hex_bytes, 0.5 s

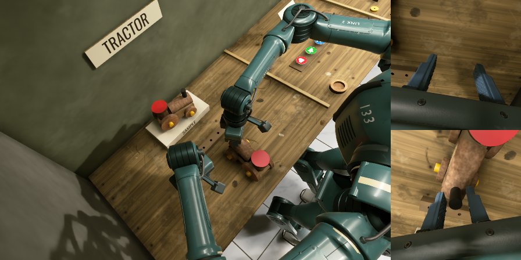R 23 721 366, 0 100 0, -26 0 -97, 32. L -102 688 207, -1 100 0, -76 0 -66, 58. Base. Camera 827, -14 86 49, 99 16 0

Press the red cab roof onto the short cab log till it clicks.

7FB7FE54A800800800B5E800800800800800800786800800800
